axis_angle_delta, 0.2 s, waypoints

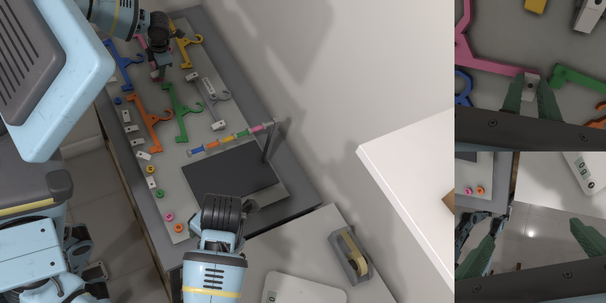R 376 -301 1080, 0 1 -100, 43 -91 -1, 110. L 515 429 829, -2 1 -100, 1 -100 -1, 20. Base. Camera 188 -583 2072, 28 43 -86, 90 -42 8

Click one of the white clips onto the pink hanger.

right position: 0.0 0.0 0.0
left position: 0.1 0.1 -0.9; gripper: 0.0
base: 0.0 0.0 0.0
